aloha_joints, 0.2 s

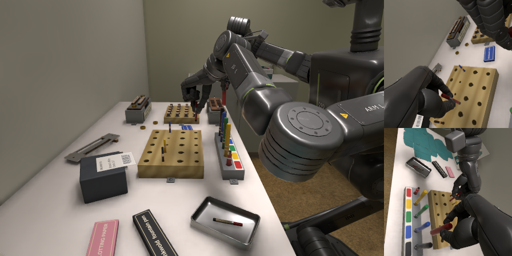R joints 121 58 -85 123 104 -67 14, 410 -131 240, 0 0 -100, 57 82 0, 2, tips 15 35 124, 16 59 126, 7 45 63, -10 43 56, -22 42 51. L joints 92 24 -64 107 63 -79 36, 513 -23 192, 8 -7 -99, -74 66 -10, 0, tips 15 -38 125, 16 -55 126, 7 -44 63, -9 -41 57, -21 -41 52. Torso joints 180. Base. Camera 522 641 402, 1 -92 -39, -100 -1 1
[1.599, 0.425, -1.123, 1.864, 1.099, -1.375, 0.627, 0.00, 0.015, -0.038, 0.125, 0.016, -0.055, 0.126, 0.007, -0.044, 0.063, -0.009, -0.041, 0.057, -0.021, -0.041, 0.052, 2.109, 1.012, -1.478, 2.148, 1.817, -1.164, 0.236, 0.02, 0.015, 0.035, 0.124, 0.016, 0.059, 0.126, 0.007, 0.045, 0.063, -0.010, 0.043, 0.056, -0.022, 0.042, 0.051, 0.180, 0.000, 0.000, 0.000]

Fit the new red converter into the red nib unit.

[1.602, 0.533, -1.068, 2.039, 1.167, -1.444, 0.686, 0.00, 0.016, -0.051, 0.120, 0.018, -0.043, 0.121, 0.007, -0.045, 0.063, -0.011, -0.042, 0.056, -0.021, -0.041, 0.051, 2.109, 1.011, -1.478, 2.148, 1.816, -1.165, 0.236, 0.00, 0.015, 0.045, 0.121, 0.018, 0.049, 0.123, 0.007, 0.045, 0.063, -0.010, 0.043, 0.056, -0.022, 0.042, 0.051, 0.180, 0.000, 0.000, 0.000]
